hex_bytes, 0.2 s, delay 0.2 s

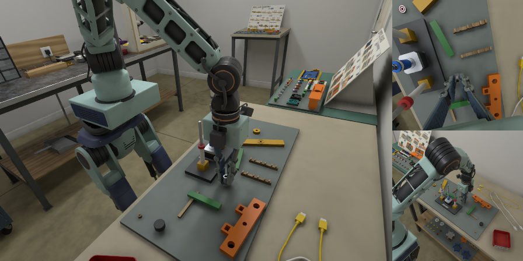R 50 430 440, 0 100 0, 84 0 -54, 14. Base. Camera 475, -4 53 84, 100 7 0

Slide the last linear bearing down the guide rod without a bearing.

7FB7FD600800800800FFF800800800
